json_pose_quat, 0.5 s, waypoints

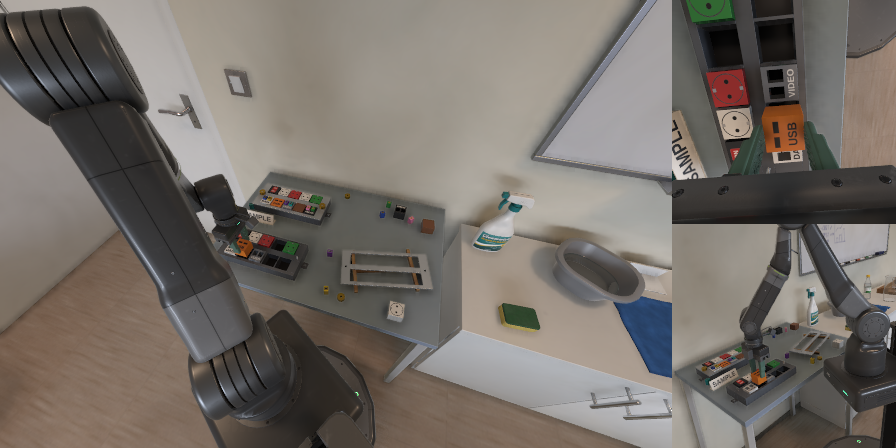R 434 -151 87, 0 1 -100, -48 88 1, 41. Base. Head -43 50. Camera -112 -54 737, 47 -44 -76, -69 -73 0
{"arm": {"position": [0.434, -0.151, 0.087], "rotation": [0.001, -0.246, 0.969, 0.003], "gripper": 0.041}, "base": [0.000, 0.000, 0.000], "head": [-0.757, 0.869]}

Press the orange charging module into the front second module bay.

{"arm": {"position": [0.434, -0.151, 0.073], "gripper": 0.030}, "head": [-0.743, 0.867]}
